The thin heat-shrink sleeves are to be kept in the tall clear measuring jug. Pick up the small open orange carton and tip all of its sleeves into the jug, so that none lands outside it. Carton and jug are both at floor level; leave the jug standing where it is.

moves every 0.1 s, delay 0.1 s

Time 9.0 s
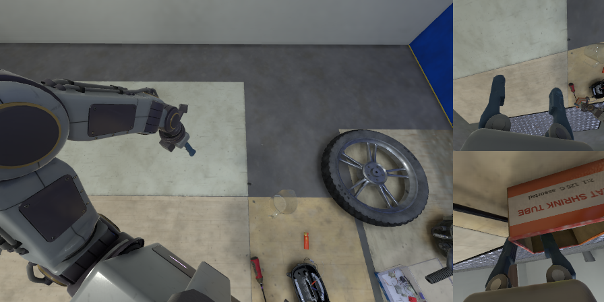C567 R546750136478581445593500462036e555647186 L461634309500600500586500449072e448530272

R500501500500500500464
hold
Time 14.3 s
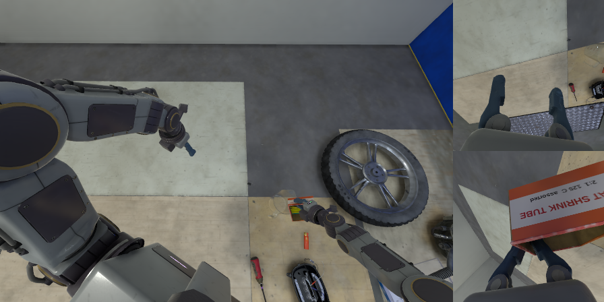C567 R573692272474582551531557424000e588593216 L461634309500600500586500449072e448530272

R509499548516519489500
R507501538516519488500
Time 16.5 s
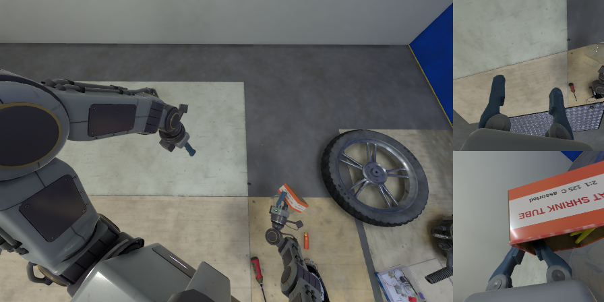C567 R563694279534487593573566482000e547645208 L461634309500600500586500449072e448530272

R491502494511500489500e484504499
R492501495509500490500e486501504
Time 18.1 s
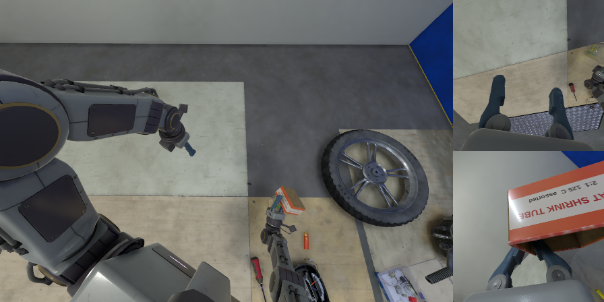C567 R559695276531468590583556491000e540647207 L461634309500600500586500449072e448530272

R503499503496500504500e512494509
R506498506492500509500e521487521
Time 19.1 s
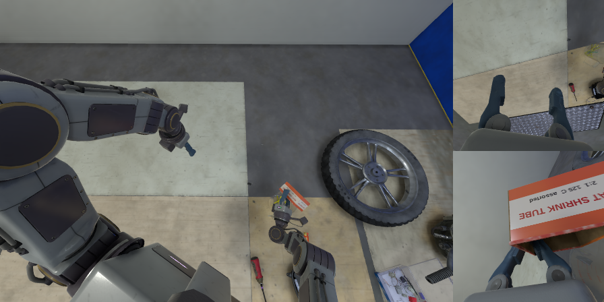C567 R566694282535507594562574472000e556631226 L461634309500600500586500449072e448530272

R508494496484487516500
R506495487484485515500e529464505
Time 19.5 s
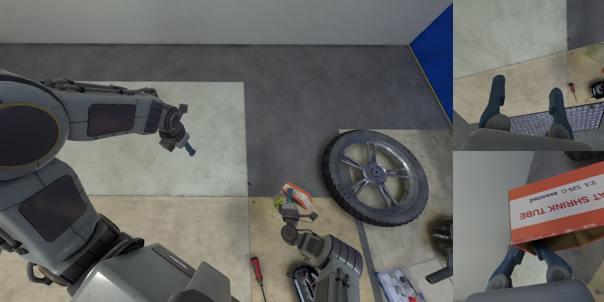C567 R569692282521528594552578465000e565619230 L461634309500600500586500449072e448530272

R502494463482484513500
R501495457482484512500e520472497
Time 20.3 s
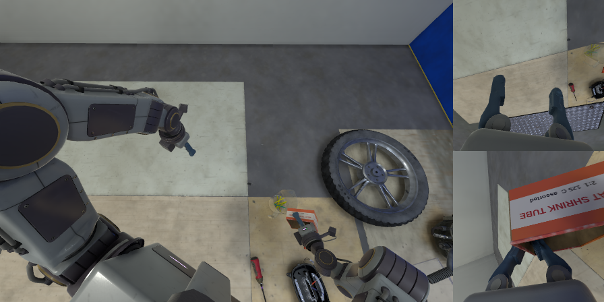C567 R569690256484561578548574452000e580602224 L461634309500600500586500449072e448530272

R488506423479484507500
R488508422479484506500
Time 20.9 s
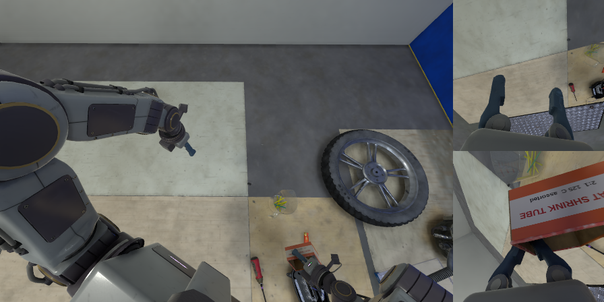C567 R563693219460580545555560442000e585599218 L461634309500600500586500449072e448530272

R486518421480485501500
R486519422480485500500
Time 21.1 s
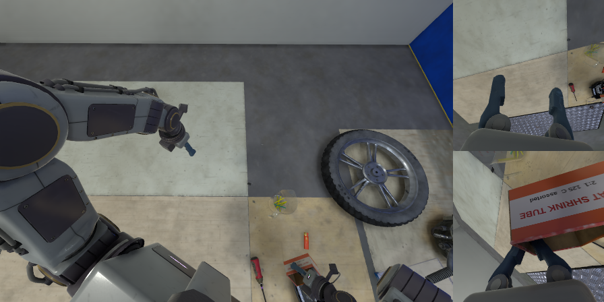C567 R561695207456583533559555441000e585602217 L461634309500600500586500449072e448530272

R486521422480485499500e489532497
R486523423479485498500
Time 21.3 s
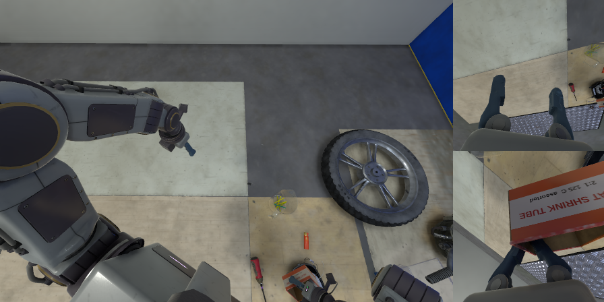C567 R559698195453586521563549440000e584606216 L461634309500600500586500449072e448530272

R486526424479485497500
R486528426479485496500
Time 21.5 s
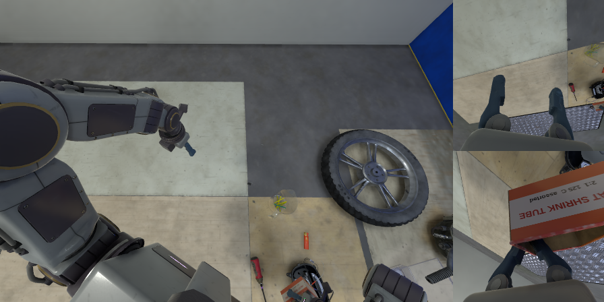C567 R556702183453588509568543440000e582611216 L461634309500600500586500449072e448530272

R486530427479484495500
R486533429479484494500
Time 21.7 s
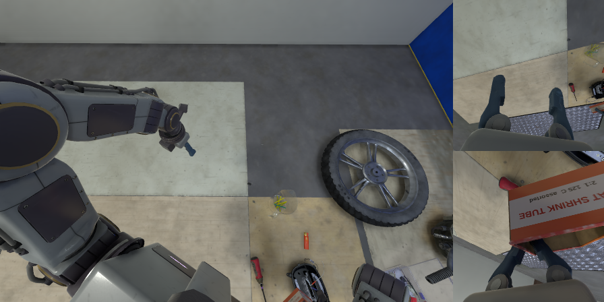C567 R554706172454588495573535441000e580617215 L461634309500600500586500449072e448530272

R486535433479484493500
R487538438479484492500
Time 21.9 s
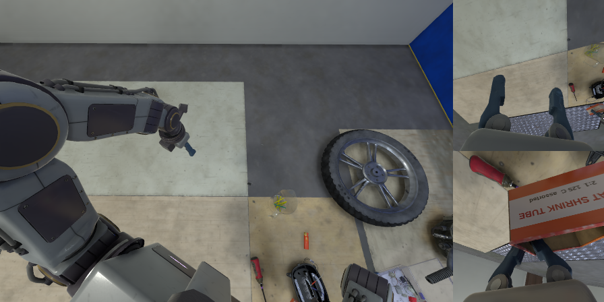C567 R552711161457588482579527444000e576623213 L461634309500600500586500449072e448530272

R488540444480483491500
R490543451481483491500
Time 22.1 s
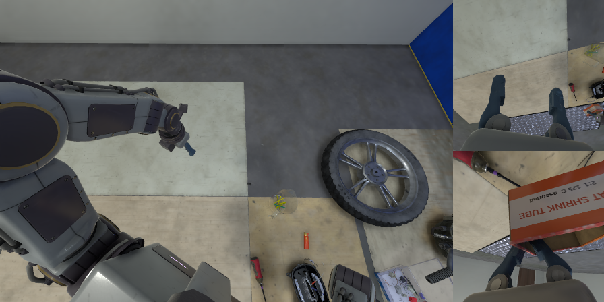C567 R550715153460587472582521447000e571630212 L461634309500600500586500449072e448530272

R492549464484486492500
R494555476488490493500
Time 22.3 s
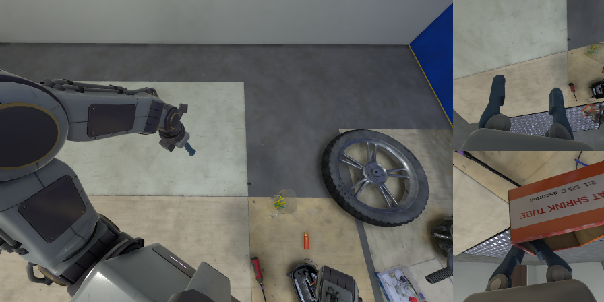C567 R548723142468584457588510455000e565636210 L461634309500600500586500449072e448530272

R497555487493494494500
R499550494
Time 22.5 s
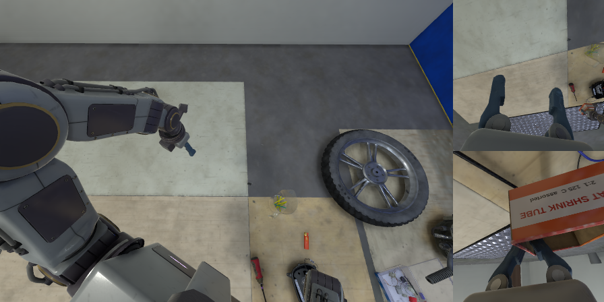C567 R547732137474582449591504460000e560641206 L461634309500600500586500449072e448530272

R500540498
R501531500
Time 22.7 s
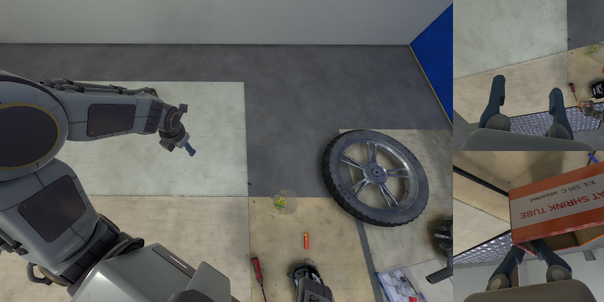C567 R546738136476581446592502462000e555645199 L461634309500600500586500449072e448530272

R500523501
R501517500
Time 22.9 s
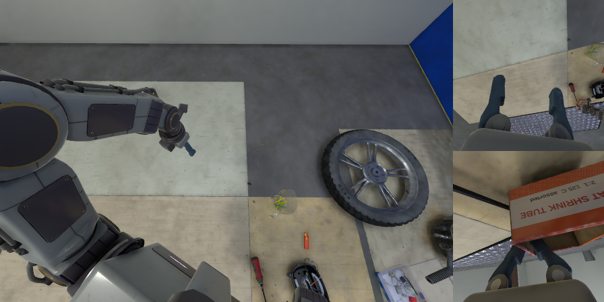C567 R546746136478581445593500462000e553647194 L461634309500600500586500449072e448530272

R500511500
hold
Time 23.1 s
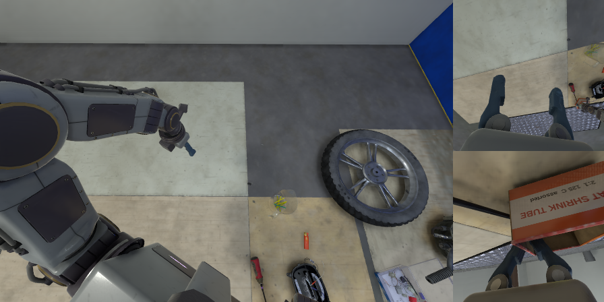C567 R546749136478581445593500462000e551648190 L461634309500600500586500449072e448530272

hold
hold
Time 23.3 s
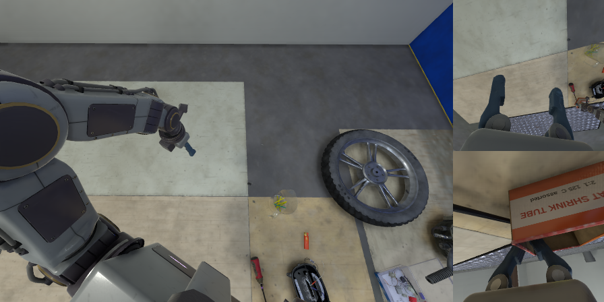C567 R546750136478581445593500462000e550649187 L461634309500600500586500449072e448530272

hold
hold
R500500500500500501524
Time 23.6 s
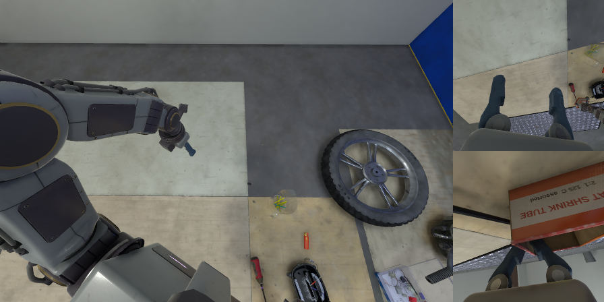C567 R546750136478581446593499462000e550649187 L461634309500600500586500449072e448530272

hold
hold
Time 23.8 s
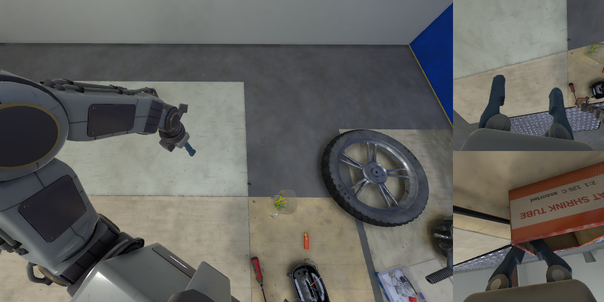C567 R546750136478581446593500462002e550649187 L461634309500600500586500449072e448530272

hold
hold
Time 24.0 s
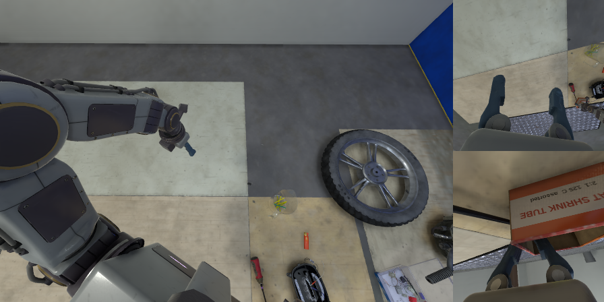C567 R546750136478581446593500462019e550649187 L461634309500600500586500449072e448530272

hold
hold
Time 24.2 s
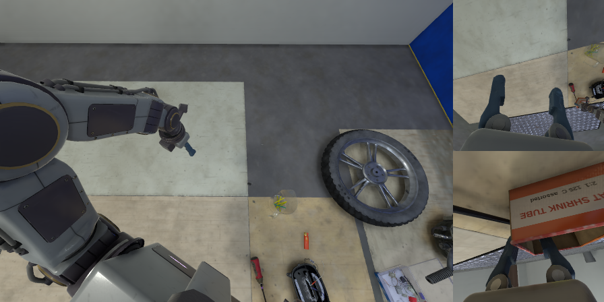C567 R546750136478581446593500462030e550649187 L461634309500600500586500449072e448530272

hold
R500495500
R500487500
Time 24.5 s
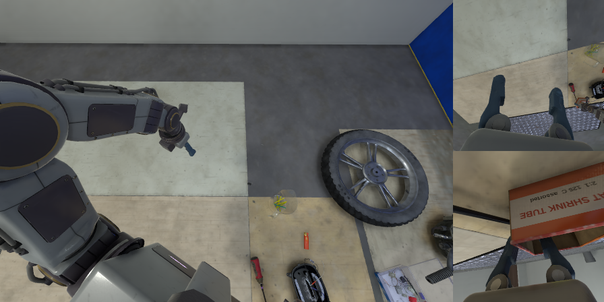C567 R546750136478581446593500462030e550649187 L461634309500600500586500449072e448530272

R501474502500500500513
R503458506
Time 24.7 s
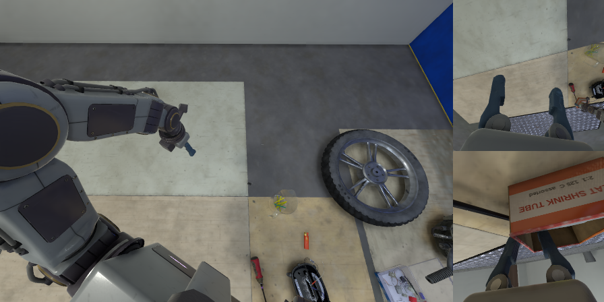C567 R546748136478581446593500462030e551648189 L461634309500600500586500449072e448530272

R504445510500500500528
R506435513e517471561
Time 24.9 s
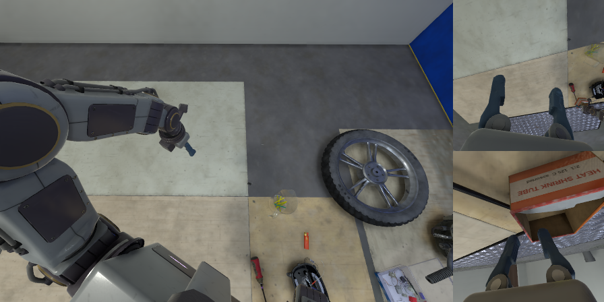C567 R546744136478581446593500462031e554646196 L461634309500600500586500449072e448530272

R506432514499500500536e515468556 L500500500
R506434514
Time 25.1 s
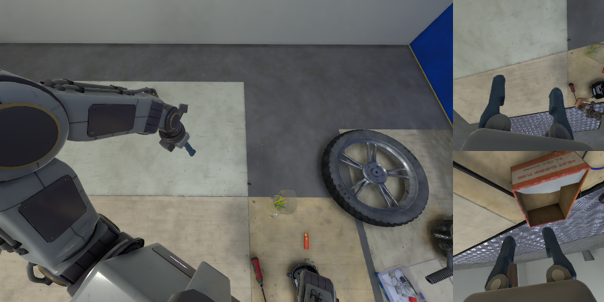C567 R547732139478581446593500463049e557642206 L461634309500600500586500449072e448530272

R504446511
R502466507
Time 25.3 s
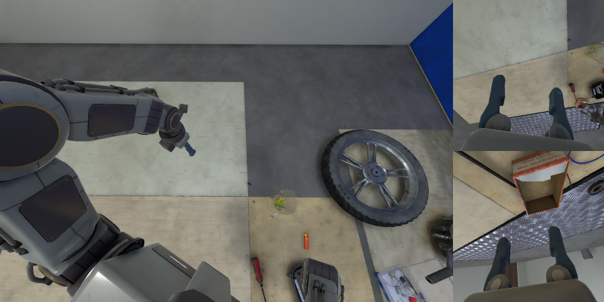C567 R548724141478581446593500463062e559637214 L461634309500600500586500449072e448530272

R501483503
hold
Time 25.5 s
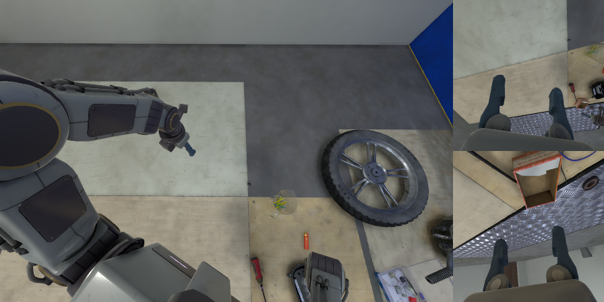C567 R549716142478581446593500463072e561634219 L461634309500600500586500449072e448530272

hold
hold
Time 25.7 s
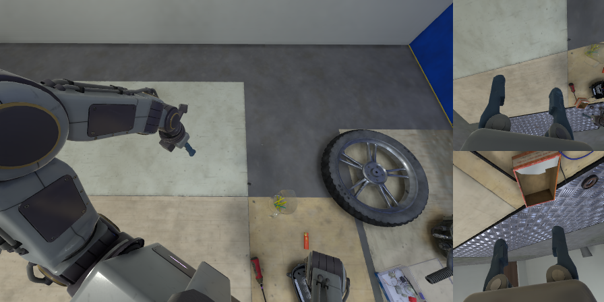C567 R549715142478581445593500462072e561633219 L461634309500600500586500449072e448530272

hold
hold
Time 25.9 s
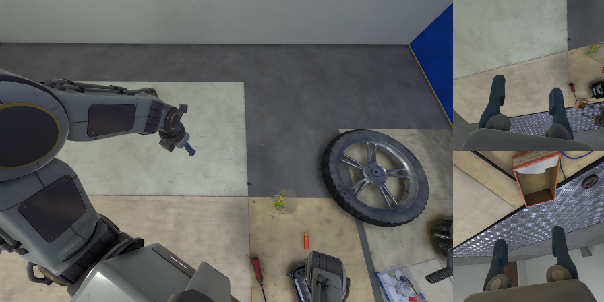C567 R549715142478581445593500462072e561633219 L461634309500600500586500449072e448530272

hold
hold
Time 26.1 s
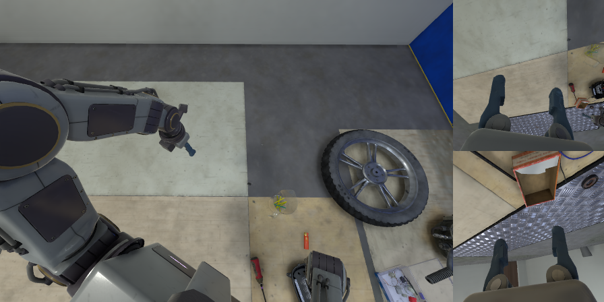C567 R549715142478581445593500462072e561633219 L461634309500600500586500449072e448530272

hold
hold
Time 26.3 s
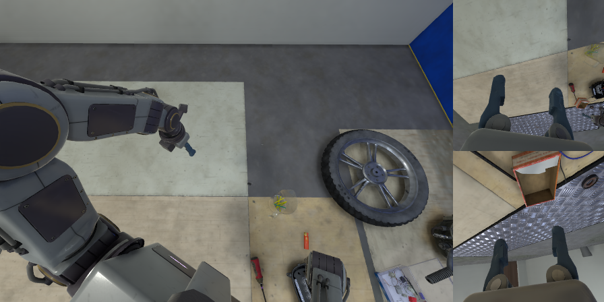C567 R549715142478581445593500462072e561633219 L461634309500600500586500449072e448530272

hold
hold
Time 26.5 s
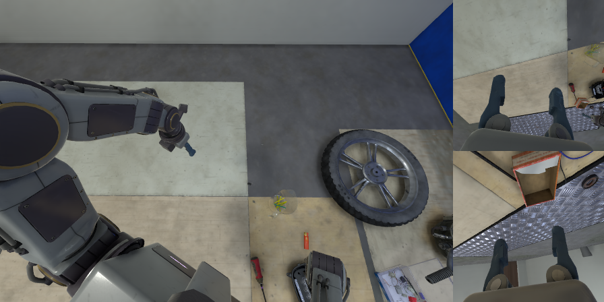C567 R549715142478581445593500462072e561633219 L461634309500600500586500449072e448530272

done
